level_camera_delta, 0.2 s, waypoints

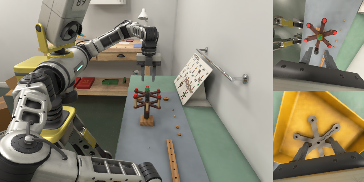R 27 608 305, 0 100 0, -76 0 -65, 71. L 56 327 801, 0 100 0, 100 0 -4, 40. Base. Camera 1386, 0 44 90, 100 0 0

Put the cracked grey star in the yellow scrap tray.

R500500500500500500515 L500500500500500500500 B500500500
